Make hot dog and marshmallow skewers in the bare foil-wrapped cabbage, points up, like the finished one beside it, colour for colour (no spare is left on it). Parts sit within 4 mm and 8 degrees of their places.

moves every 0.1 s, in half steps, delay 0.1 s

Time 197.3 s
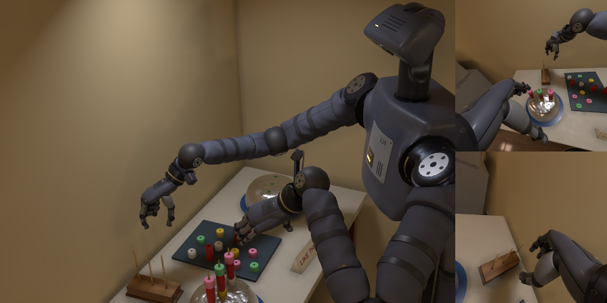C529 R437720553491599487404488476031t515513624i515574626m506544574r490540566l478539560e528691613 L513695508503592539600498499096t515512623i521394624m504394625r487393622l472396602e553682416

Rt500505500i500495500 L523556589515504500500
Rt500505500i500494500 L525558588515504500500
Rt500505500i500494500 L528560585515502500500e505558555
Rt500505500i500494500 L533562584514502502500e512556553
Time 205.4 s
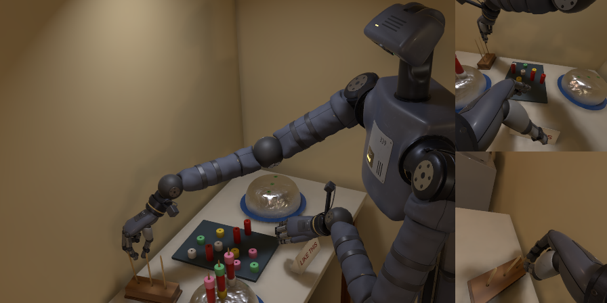C529 R422740545492599486406488468007t514531624i516555625m505552624r490540566l478539560e520689593 L540745570507575566599500489096t515512623i521394624m504394625r487393622l472396602e572720456

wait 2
R502482499
R504464499
R504456499e496488522
R504458499
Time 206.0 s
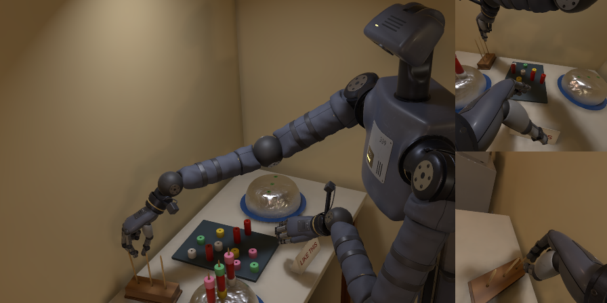C529 R422736545492599486406488468007t514531624i516555625m505552624r490540566l478539560e520688596 L540745570507575566599500489096t515512623i521394624m504394625r487393622l472396602e572720456

R503460505
R503464513
R499474525
R497486532
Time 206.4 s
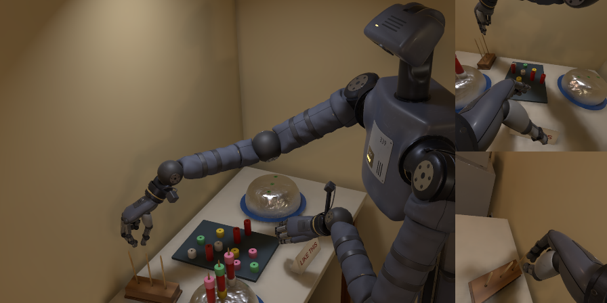C529 R423728546492599486406488468007t514531624i516555625m505552624r490540566l478539560e520686600 L540745570507575566599500489096t515512623i521394624m504394625r487393622l472396602e572720456

R498494522
hold
hold
hold
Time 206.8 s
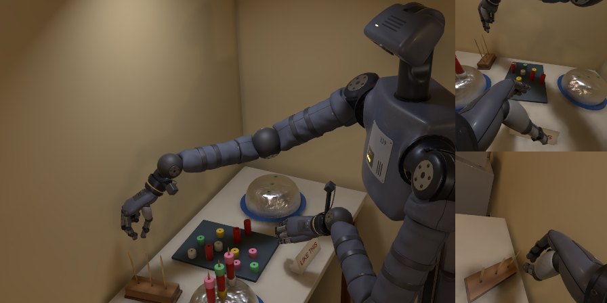C529 R422727550492599485406488468007t514531624i516555625m505552624r490540566l478539560e520686601 L540745570507575566599500489096t515512623i521394624m504394625r487393622l472396602e572720456

hold
hold
R496500493
R493500488
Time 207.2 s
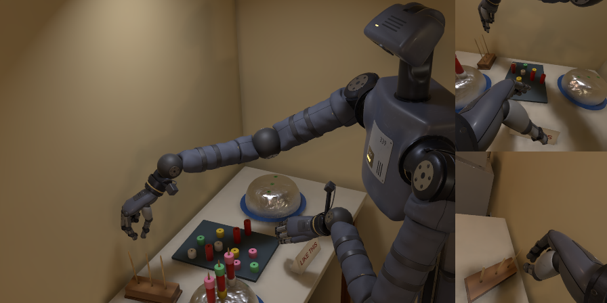C529 R422727550492599485406488468007t514531624i516555625m505552624r490540566l478539560e520686600 L540745570507575566599500489096t515512623i521394624m504394625r487393622l472396602e572720456

R495498488
hold
R500500500
hold
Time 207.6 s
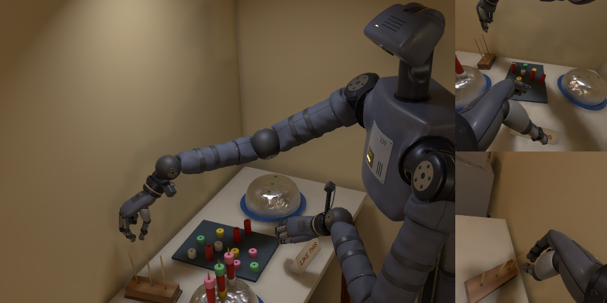C529 R421727548492599486406488468007t514531624i516555625m505552624r490540566l478539560e519685599 L540745570507575566599500489096t515512623i521394624m504394625r487393622l472396602e572720456

hold
hold
hold
hold
R500502485
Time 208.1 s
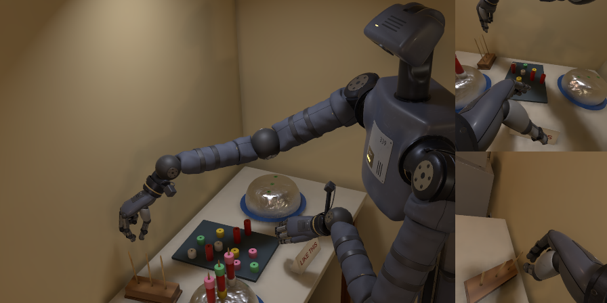C529 R421727548492599486406488468007t514531624i516555625m505552624r490540566l478539560e519685599 L540745570507575566599500489096t515512623i521394624m504394625r487393622l472396602e572720456

R500506471
R501506467
R501506475
R502506486
